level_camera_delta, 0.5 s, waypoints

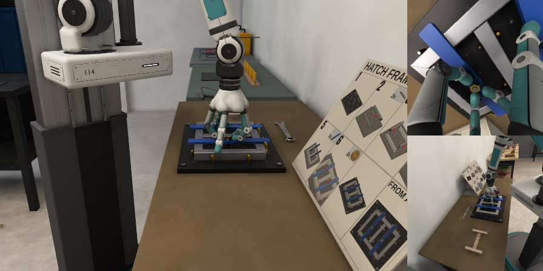R 70 345 913, 0 100 0, 100 0 -1, 26, tips 0 -21 132, 108 -35 134, 13 17 132, -12 17 133, -110 -36 132. Base. Camera 1255, 0 34 94, 100 1 0

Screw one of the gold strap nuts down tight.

R500495500500500500501t500500500i505498495m500499500r500501500l496499496
